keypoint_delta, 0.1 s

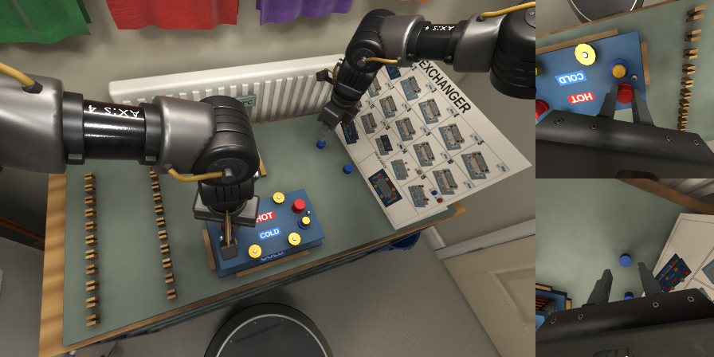R 235 551 465, 0 100 0, 66 0 75, 46. L -24 530 173, 0 100 0, -99 0 11, 25. Base. Camera 638, 10 87 48, 99 -12 0

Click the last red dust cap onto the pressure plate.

R500501501500500500500500500 L500514501524500497474500503 B500500500
